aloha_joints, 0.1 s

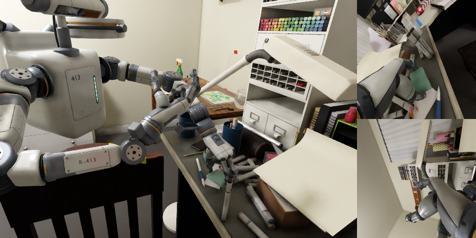R joints 59 44 -70 95 41 43 161, 464 -31 1142, -32 56 76, 86 50 0, 85, tips 15 -3 125, 24 97 125, 7 96 125, -10 40 66, -21 39 59. L joints 77 29 -93 75 59 -38 28, 598 59 805, 15 -3 -99, -85 50 -14, 68, tips 15 -7 125, 24 -89 125, 6 -90 125, -10 -42 56, -22 -41 51. Torso joints 492. Camera 692 -516 1247, -37 84 -39, 91 41 3
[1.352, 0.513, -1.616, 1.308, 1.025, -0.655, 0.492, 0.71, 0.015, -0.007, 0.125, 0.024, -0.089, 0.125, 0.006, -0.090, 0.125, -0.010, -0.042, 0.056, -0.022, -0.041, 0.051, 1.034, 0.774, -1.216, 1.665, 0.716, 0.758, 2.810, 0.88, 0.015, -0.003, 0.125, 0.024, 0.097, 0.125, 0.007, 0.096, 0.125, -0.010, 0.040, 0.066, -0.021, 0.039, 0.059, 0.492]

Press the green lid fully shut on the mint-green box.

[1.260, 0.646, -1.533, 1.557, 0.587, -0.763, 0.940, 0.56, 0.017, -0.042, 0.118, 0.023, -0.070, 0.124, 0.005, -0.072, 0.122, -0.010, -0.042, 0.056, -0.021, -0.041, 0.051, 1.034, 0.774, -1.216, 1.665, 0.716, 0.757, 2.810, 0.88, 0.015, -0.003, 0.124, 0.024, 0.097, 0.125, 0.006, 0.097, 0.125, -0.010, 0.041, 0.066, -0.021, 0.039, 0.059, 0.491]
